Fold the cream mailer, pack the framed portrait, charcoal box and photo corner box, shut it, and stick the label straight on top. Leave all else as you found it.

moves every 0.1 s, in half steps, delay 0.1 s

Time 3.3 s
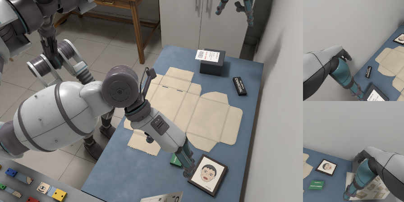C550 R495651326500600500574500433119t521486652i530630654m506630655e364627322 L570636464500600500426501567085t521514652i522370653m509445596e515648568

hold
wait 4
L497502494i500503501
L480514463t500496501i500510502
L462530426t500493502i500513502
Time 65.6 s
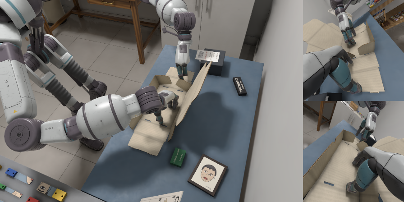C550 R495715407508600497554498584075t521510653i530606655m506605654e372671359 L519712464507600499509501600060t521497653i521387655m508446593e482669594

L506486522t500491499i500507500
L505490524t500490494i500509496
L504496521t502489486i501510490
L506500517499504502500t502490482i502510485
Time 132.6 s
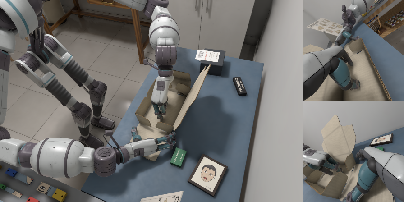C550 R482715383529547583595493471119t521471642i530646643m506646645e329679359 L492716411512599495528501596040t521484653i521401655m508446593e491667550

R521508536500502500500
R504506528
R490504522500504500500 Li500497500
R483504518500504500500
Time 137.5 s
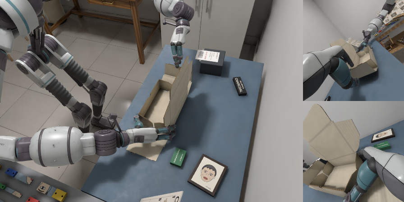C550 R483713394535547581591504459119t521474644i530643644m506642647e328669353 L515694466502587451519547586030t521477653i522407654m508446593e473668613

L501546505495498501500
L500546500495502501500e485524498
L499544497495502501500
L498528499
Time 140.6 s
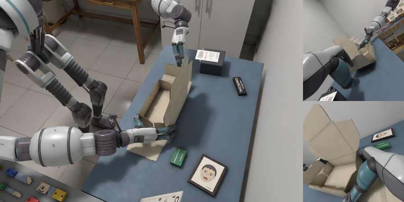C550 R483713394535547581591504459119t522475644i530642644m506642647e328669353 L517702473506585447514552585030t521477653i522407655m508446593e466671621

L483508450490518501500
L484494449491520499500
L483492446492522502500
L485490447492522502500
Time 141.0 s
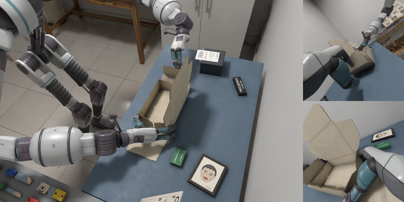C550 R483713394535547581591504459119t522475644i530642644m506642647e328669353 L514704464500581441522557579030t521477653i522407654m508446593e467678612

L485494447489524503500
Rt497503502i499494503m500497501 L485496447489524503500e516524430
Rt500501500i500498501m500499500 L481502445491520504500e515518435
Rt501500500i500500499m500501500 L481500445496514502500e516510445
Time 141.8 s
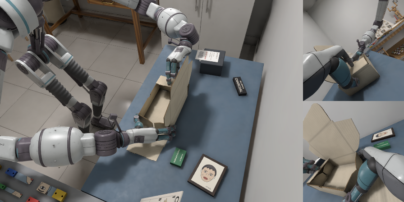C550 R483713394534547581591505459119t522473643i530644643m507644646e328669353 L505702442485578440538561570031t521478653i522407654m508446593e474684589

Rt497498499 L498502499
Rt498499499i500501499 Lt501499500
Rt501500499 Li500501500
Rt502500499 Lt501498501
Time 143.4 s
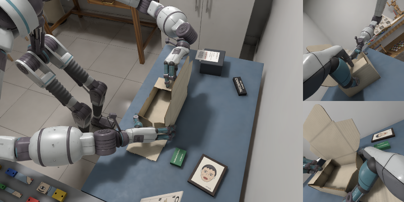C550 R483712394535547581591505459119t523473642i529646642m507646644e327669353 L503702440489584447539553575028t522476653i522408655m508446593e477680588

Rt502496498 L495510492533496487500t500495500m500500496e541444482
L498510492533496487500t500496500m500500497e539448474
Rt501496498 L498512492531496486500t500496500i500503500
Rt503498498 L498518492532496484500t500495499i500504500
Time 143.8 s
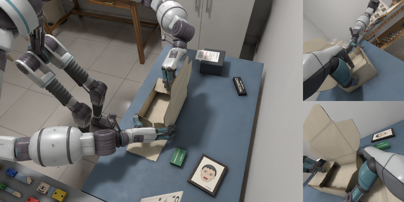C550 R483712394535547581591505459119t522471642i529646642m507646644e327669353 L503704439499594467541531586022t521472653i523414654m509446589e485669585

L498522492532496484500t501495499
Rt502501500 L498522492533496487500t501495500i500503500
Rt502501500 L500524496529496487500t501495500i500503500
L502524501523496488500t501494499i500504499
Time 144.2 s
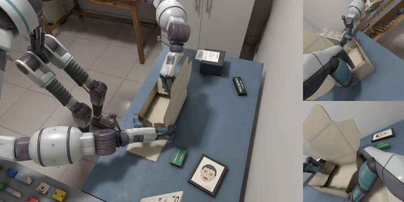C550 R483712394535547581591505459119t520470642i530646642m507646644e327669353 L503708438509599489540507591018t521470653i523417654m509446588e491663577

Rt503500500 L501520505516498493500t501492499i501506499m500500499
Rt503500500 L503510506t501492499i501506499
L502504508502502501500t501493499i501507499
Rt502500500 L502502508t501493498i501509498m500499499
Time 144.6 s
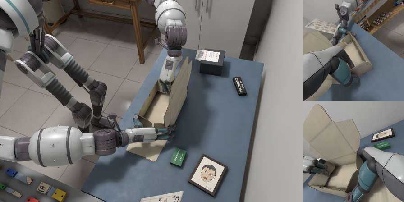C550 R483713394535547581591505459119t521471642i530645642m507646644e327669353 L503711439515599501538494592011t522464652i523420654m509446587e493660572

L502502508500502500500t501492498i501510498
Ri500501500 Lt501491498i502511498m500500499
Rt500500499 Lt501490498i502512497m500500499
Rt499500499i500500501 Lt501489498i502513497
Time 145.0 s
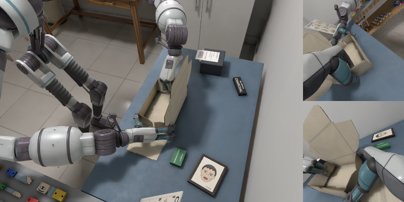C550 R483713394535547581591505459119t523471642i530645642m507646644e327669353 L504711441514599501539494592010t523463652i523421654m509445586e493660573

Rt500499500i500498501 Lt501487497i502514496m500500499
Rt502498500i500499501m500501500 Lt501486497i502515496
Lt501485496i502516495m500500499
Lt501484496i502517495
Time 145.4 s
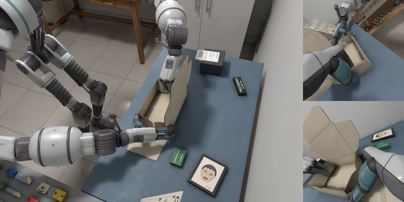C550 R483713394534547581591505459119t521471642i530645643m507647644e327669353 L504711441514599501539494592008t523462652i523422654m509446585e493660573

Lt502483495i503518494m500500499
hold
Lt502481494i503519494m500500499
hold
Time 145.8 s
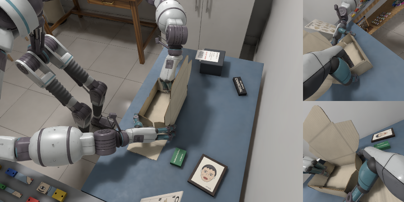C550 R483712394535547581591505459119t521470642i530645643m507647644e327669353 L504711441514599501539494592007t523462652i524423654m509446584e493660573

L500502500497502501500t502480494i503520494m500499499
L501500503487502506500t502479494i503521493m500499498
L501498505478502510500t503478493i504522492e486516536
L505496508474504513500
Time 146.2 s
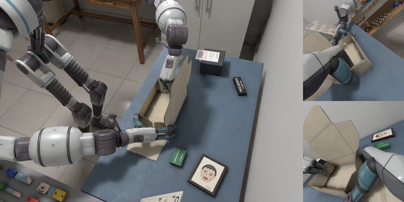C550 R483713394535547581591505459119t521470642i530645643m507647644e327669353 L504711441513599497540497591007t523461652i524424654m509445582e492661575

L505496508471504513500t503477492i504522491
L503496506471504513500t502475491i504524491m500500499
L501496505471504513500
L503496506474504513500t502473490i504525490
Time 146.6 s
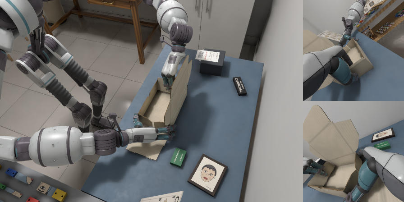C550 R483713394534547581591505459119t521470642i530645643m507647644e327669353 L504710441505598479542517589005t524460652i524425654m509444581e488666583

Rt500500499 L503496506477504512500
L502498504484502507500t503473490i505527489m500501499
Lt502472489i505528488
Rt502499500
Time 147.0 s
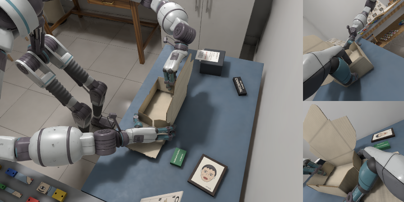C550 R483712394534547581591505459119t520470642i530645643m507647644e327669353 L504710442497593464542533584004t524459652i524425654m509444580e483672587

Lt501472489i503530487m500500499
Rt503499500
Rt502500500
L498504499t502477492i504523490
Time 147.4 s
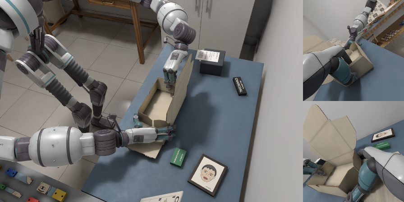C550 R483712394534547581591505459119t522469641i530645643m507647644e327669353 L504710442498593464542534584002t523458651i524426654m509444578e483672587

L499512497503500499500t503480493i504521492
L499518497t502482494i503519493
L501520498504500498500t502484495i503517494
L500526500
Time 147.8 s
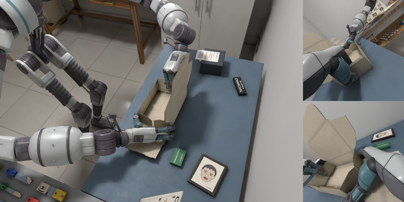C550 R483712394535547581591505459119t522469641i530646643m507647644e327669353 L504711442498594465542532585002t523458652i524426654m509444578e483672587

Rt499500500 L500532500t502485496i502516494
L500536500t500486496i503516494
L500542500
Ri500498501 L500546500
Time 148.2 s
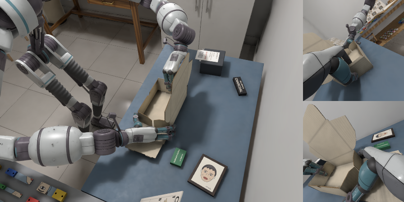C550 R482712394535547581591505459119t522469641i530647642m507647644e327669353 L504711442500594466543531585002t523458652i524426654m509443577e483672586

L500550500
Ri500497501
L500552500t500487496i502514495
hold
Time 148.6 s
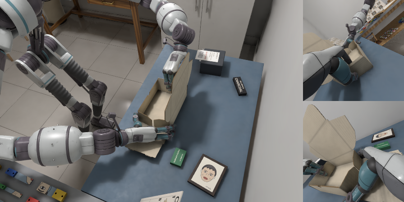C550 R482712394535547581591504459119t522469641i530647642m507647644e327669353 L505711442500594466543531585002t524457651i525427654m509443577e483672586

Ri499497502 L500554500
Ri499496502
hold
L500554500501500505500
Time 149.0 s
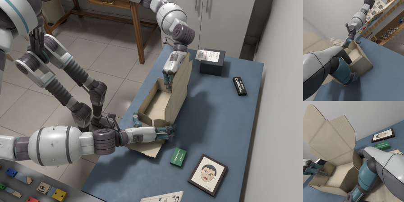C550 R482712394535547581591504459119t522469641i531647642m507647644e327669353 L505711442501594466543531585002t524457651i525427654m509443576e483672586

Ri498496502
hold
hold
R508506498 L498546499502500504500
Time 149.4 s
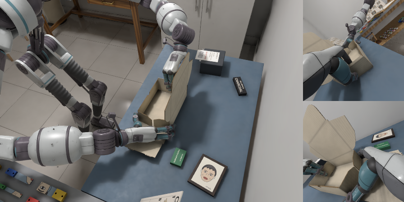C550 R482712394535547581591504459119t522469641i530646643m507647644e327669353 L505711442501594466543530585002t524457651i525428654m509443576e483672586

R509506496 L498540499505500503500
L497534501508500502500
L497528501507500500500
L497522501507500500500
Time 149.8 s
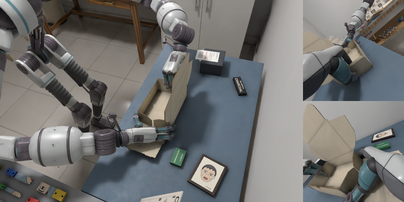C550 R483712394535547581591504459119t522469641i529644644m507647644e328669353 L505711442502595470543527586001t523457651i525428654m509443576e484671586

Rt500501500 L497516501506500501500t500491498i501510497m500501502
Ri500499500 L496510502t500497499i500503499m500500501
Ri501500500 L496506502502500501500t500501500i501500500
L497502501i501500500
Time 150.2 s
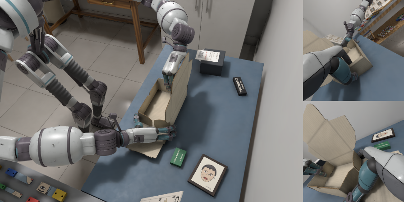C550 R483712394535547581591505459119t521470642i529644643m507647644e328669353 L504711442502596473543524587002t523457651i524426654m509443577e485670585

L499498502499500502500
Rt502500500i501500500 L500498504491500507500i500501499
L499498509482500510500t500499500i500500499m500500501
L498498511477500515500
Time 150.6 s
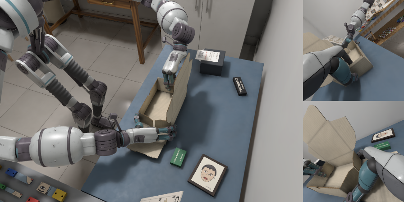C550 R483712394535547581591505459119t521470642i530644643m507647644e328669353 L504710443500595470542528586006t523460652i525424654m509443577e485670586

Rt502499500i500501500 L499498509477500515500i500502499
Rt501499500 L501500505485500510500t500498499
Lt500497499i500504500
Rt499500500 Lt498501501i498498501m500503515
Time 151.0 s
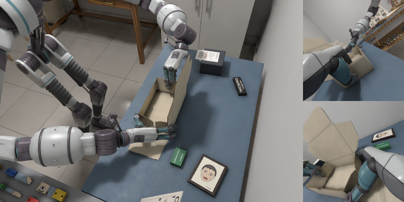C550 R483712394535547581591505459119t523469642i530645643m507647644e328669353 L504710444493590458539542582008t523461652i525423654m509443578e480676590

Ri500501500 Lt499498500i499501499m500503514
Ri500501499m499500499 Lt500494499i500505498m500501505
Lt501496499i501504499m500500497
Lt500497500
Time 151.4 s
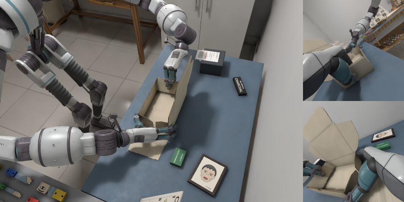C550 R483712394535547581591505459119t522469642i530646643m506647643e328669353 L504709444493590458539542582006t522461653i523422654m509446588e480676590

R502502501i499500500 Lm500500496
Lt500498500
Lt500499500i500501500m500499498
R500502500 Lt500500499i499500500m500499501
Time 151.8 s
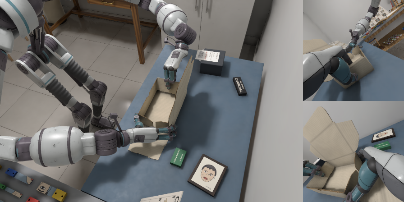C550 R483712394534547581591505459119t522469642i530647642m506647643e328669353 L504709444493590458539541582006t522460653i524422654m509446584e480676590

Lt500501500m500500503
Li500499500
Ri501499500 Lm500500503
Rt499499499 Li500501500
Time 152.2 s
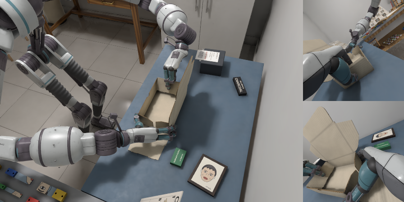C550 R483713394534547581591505459119t522469642i530647642m506647643e328669353 L504710444492590458539541582009t522462653i523420655m509446586e480676590

Lt500498500i500503500
Ri500500501 Li500504499m499500500
L500508500501500498500m500500499
Ri500499501 L501518503501496494500i500502499
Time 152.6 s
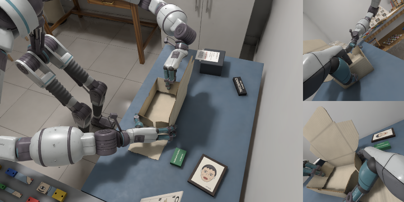C550 R483713394534547581591505459119t522470642i530647642m506647643e328669353 L504710444493590458539542582008t522462653i523421655m508446587e480676590

L502522504501496494500i500501500m500500501
L502522504t500499500m500501502
Rt499497499 L501522503m500501503
Rt500498499i500498501 L502524501
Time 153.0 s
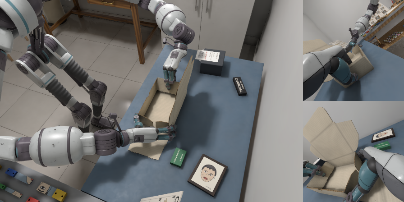C550 R483712394535547581591505459119t521470642i530647642m506647643e328669353 L504710444496591458539540583009t522461653i523420655m509445586e479676591

Rt500499500 Li500502500m500501504
hold
Ri499498501 L502524501i500501500
Rt501501500 Lt500501500
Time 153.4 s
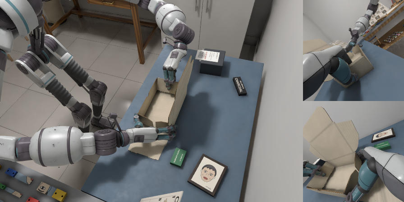C550 R483712394535547581591505459119t521468641i530647642m506647643e328669353 L504710444497590458539540583008t522461653i523420655m509444587e479676591

Ri500498501 Lm500501504
Ri500498501
Lt500502500m499501506
Lm499502506
